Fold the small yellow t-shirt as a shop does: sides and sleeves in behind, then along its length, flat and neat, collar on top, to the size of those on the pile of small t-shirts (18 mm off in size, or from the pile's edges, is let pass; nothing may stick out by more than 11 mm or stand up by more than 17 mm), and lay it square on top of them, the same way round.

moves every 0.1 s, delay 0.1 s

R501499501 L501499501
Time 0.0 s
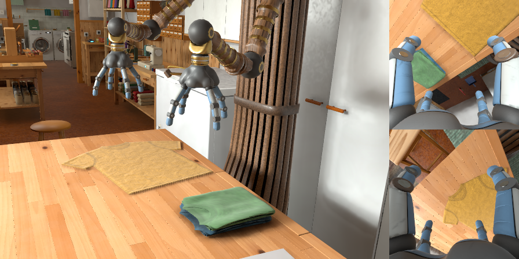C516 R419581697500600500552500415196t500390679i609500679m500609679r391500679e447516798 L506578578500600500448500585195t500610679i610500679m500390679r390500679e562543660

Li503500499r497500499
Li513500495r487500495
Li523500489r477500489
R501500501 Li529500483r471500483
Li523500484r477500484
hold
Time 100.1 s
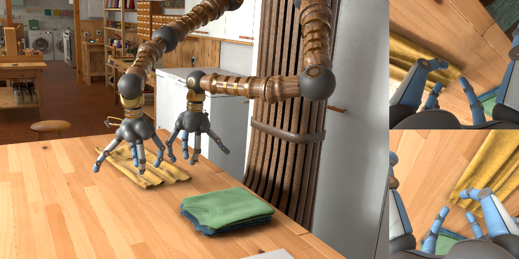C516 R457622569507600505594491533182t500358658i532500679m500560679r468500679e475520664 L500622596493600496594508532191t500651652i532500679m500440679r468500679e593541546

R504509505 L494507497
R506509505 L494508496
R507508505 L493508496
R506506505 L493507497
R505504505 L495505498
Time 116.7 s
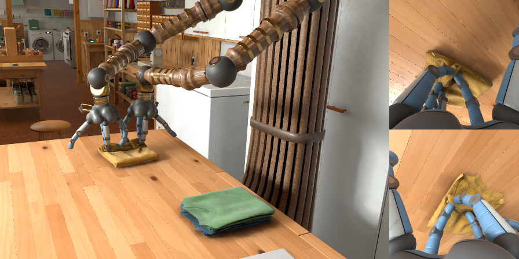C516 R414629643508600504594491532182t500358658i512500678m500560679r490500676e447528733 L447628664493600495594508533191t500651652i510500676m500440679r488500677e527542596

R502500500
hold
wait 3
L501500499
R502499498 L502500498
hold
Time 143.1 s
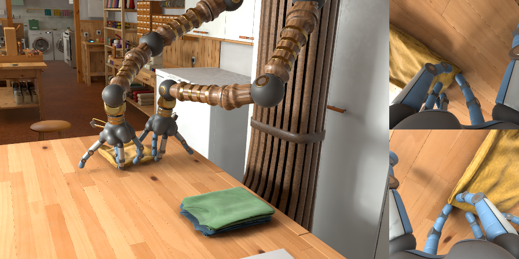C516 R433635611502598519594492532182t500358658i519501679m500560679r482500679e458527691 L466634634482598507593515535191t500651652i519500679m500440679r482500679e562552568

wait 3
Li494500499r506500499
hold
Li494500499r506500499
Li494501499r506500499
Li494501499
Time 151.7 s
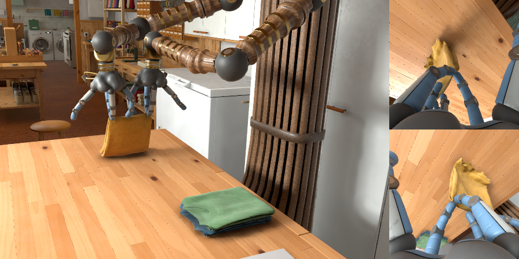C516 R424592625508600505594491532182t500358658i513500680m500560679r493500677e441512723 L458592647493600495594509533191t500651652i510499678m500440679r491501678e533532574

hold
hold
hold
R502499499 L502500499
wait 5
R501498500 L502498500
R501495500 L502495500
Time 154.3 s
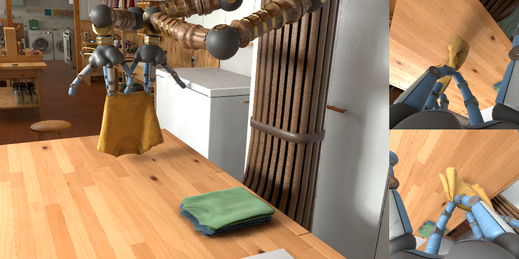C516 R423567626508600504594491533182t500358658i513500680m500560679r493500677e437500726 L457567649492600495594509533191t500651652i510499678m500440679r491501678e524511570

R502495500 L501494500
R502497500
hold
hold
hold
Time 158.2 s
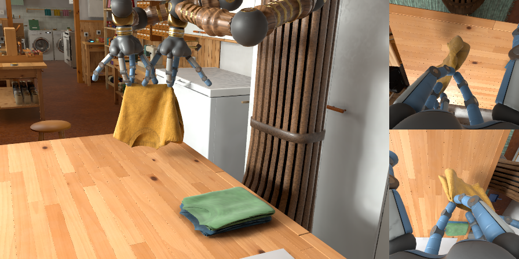C516 R443560636508600503596493472182t500358658i513500680m500560679r493501677e436500738 L484560636491600503596510472191t500651652i510499678m500440679r491501678e544502547

R522499509502512499500e500500503 L521499491502512500500
R522499509502511499500 L521499492502512500500
R523499509502511499500 L521500493502512499500
R524499510502512499500 L520500493501511499500
R524500510502512499500e499495503 L519499493501511499500
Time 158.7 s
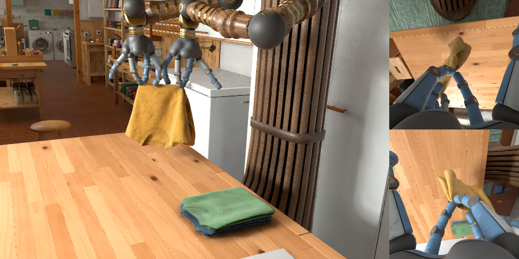C516 R454559641509600504588494452182t500358658i513500680m500560679r493501677e436502741 L493560632492599508588511454191t500651652i510499678m500440679r491501678e555503540

R524500510502511499500e497486503 L519499494502512499500
R523499511502512499500e498490504 L518500495502512499500
R523499512502512499500e500500505 L517500496501512499500
R523500512502512499500e501505505 L516500496501512499500
R523500512501512499500 L516500497501512499500
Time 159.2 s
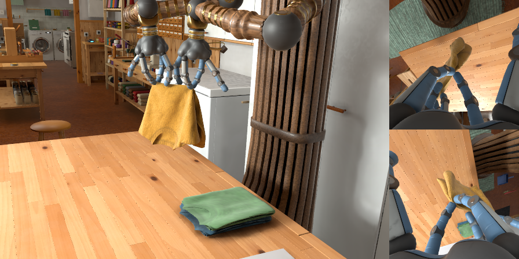C516 R467560647511599505574495433182t500358658i513500680m500560679r493501677e436499745 L503560629496599512575511435191t500651652i510499678m500440679r491501678e564503535

R524500512501512499500 L516500497501512499500
R525500513502511498500 L515500497501512499500
R525500512502511498500 L515500498501512499500
R525501512501512499500 L515501499501512499500
R525501512501512499500e502505505 L514501499501512498500
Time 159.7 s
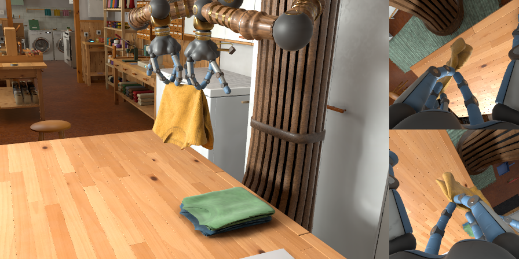C516 R481560654514599504555495417182t500358658i513499680m500560679r493501677e437503748 L512560628501599515556512418191t500651652i510499678m500440679r491501678e570503533

R525501512501512498500 L514501500501512498500
R525501512501512498500 L514501501501512499500e505496497
R525502512501511499500i487501493 L513502501501511499500
R525502512502510499500 L512502501501510499500
R523501511502510498500 L511501502501510499500
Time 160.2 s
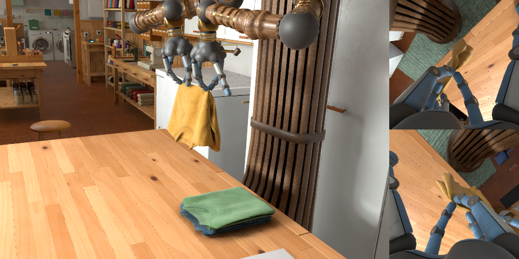C516 R493561659516599502537496407182t500358658i513499680m500560679r493501677e439507751 L518561628506598516540513409191t500651652i510499678m500440679r491501678e573502532

R521501510501509498500 L510501502500510499500
R518501509500508499500 L509501503500508499500
R516501508500507499500 L508501503500507499500
R514501507501506499500 L506501503500506499500
R513501506501505499500 L505501502500505499500
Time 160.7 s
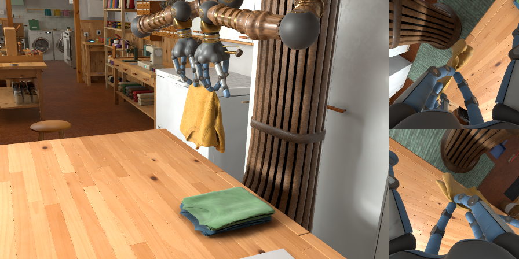C516 R503562664518598501522497402182t500358658i513499680m500560679r493502677e440512752 L522562629510598516525513404191t500651652i510499678m500440679r491501678e573502532

R510501504500504499500 L505500502500504499500
R508500503500503499500 L504500502500503499500
R506500503 L503500502501502500500
R504500502 L502500501501501500500
L502500500500501500500
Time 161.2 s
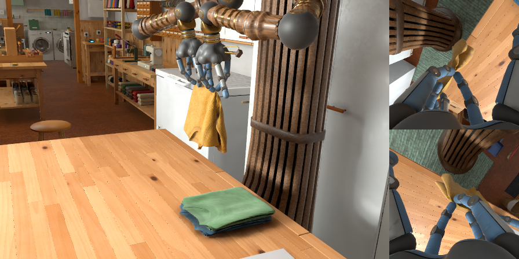C516 R506562665519598500518497402182t500358658i513499680m500560679r493502677e441513753 L524562629512598516521513403191t500651652i510499678m500440679r491501678e573502532

hold
hold
R501500501500501500500
hold
hold
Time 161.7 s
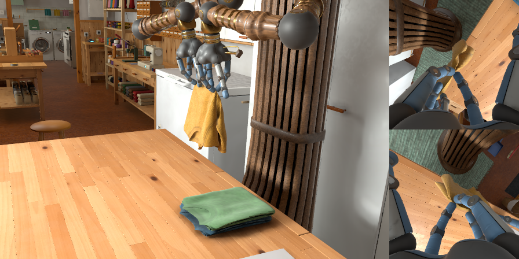C516 R506562665520598500517497402182t500358658i513499680m500560679r493502677e441514753 L524562629512598516520513403191t500651652i510499678m500440679r491501678e572502532

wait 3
L501500502
R500500502
hold
R501499501
hold
L501499500
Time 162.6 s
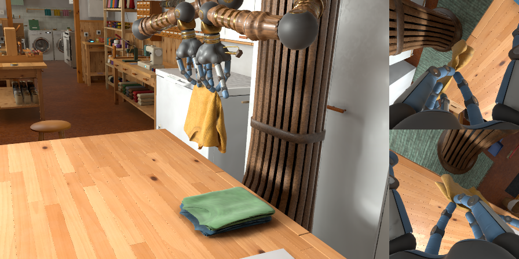C516 R506562665520598500517497402182t500358658i513499680m500560679r493502677e441514753 L524562629512598516520513403191t500651652i510499678m500440679r491501678e572502532

hold
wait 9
R501501500500499500500 L500500501500499500500
R500501500 L499501500
R498502499500499501500 L498502499499499500500
R496503498 L496503498
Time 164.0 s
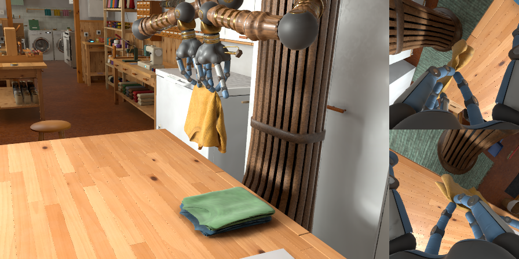C516 R505563665519598500519497402182t500358658i513499680m500560679r493502677e441514753 L523562629512598515521513403191t500651652i510499678m500440679r491501678e572502532

R495504498 L494504498
R493505497 L493506497
R491507496e500499504 L491507496
R490508496499501500500e501499505 L490508495500501501500
R489509495 L489510494
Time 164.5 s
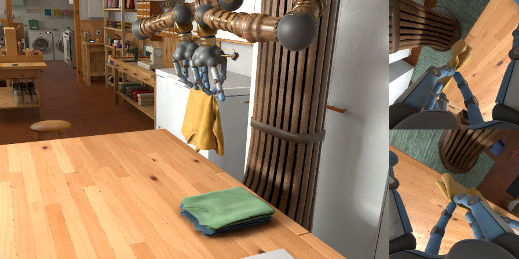C516 R501566663519598500519497402182t500358658i513499680m500560679r493502677e441513755 L519565627512598515521512403191t500651652i510499678m500440679r491501678e571503533

R488511494 L488511494500500500500
R487514494 L486513494
R485515493 L485515493
R485516493 L485517493
R485518493 L485518493e496504503
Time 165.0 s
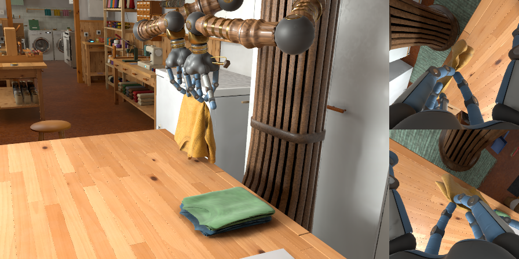C516 R492574659519598500518496402182t500358658i513499680m500560679r493502677e443516756 L510574623512598515521513403191t500651652i510499678m500440679r491501678e570506534

R485519493 L485519493
R485519493 L485518493
R486519493 L486519493
R486519493 L486519493
R485519493 L486520493
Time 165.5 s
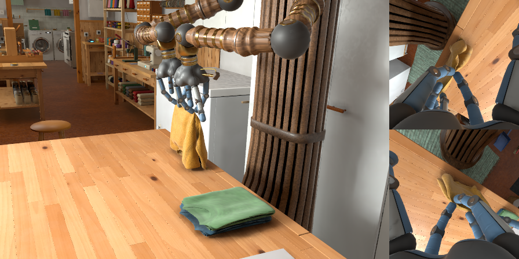C516 R484585655520598500518496402182t500358658i513499680m500560679r493502677e444519755 L501585619512598515521513403191t500651652i510499678m500440679r491501678e568510536

R486520493 L486520493
R486520493 L486519493
R486519493e500502494 L485519493
R485519493 L485519493
R485519493 L485519493e491504506
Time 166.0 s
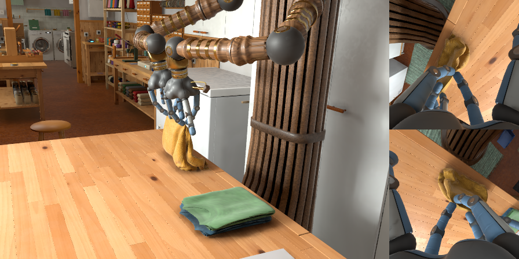C516 R475596650519598500518496402182t500358658i513499680m500560679r493502677e445522753 L492596614512598515521513403191t500651652i510499678m500440679r491501678e565515539

R485518493 L485519493
R484518493 L485518492
R484518493 L485518492
R485518493 L484518492499500502500
R485517492499500502500 L484518492
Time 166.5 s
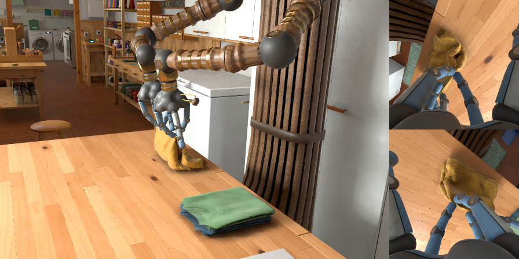C516 R467605647520598500518496402182t500358658i513499680m500560679r493502677e446525750 L484605610512598515521513403191t500651652i510499678m500440679r491501678e561518543

R484517492 L485517492499500502500
R484517493499500503500 L485517493499500502500
R484518492 L484518493499500503500
R484518492499500503500 L484518492499500503500e491504507
R484517492498501503500 L484517492498500503500
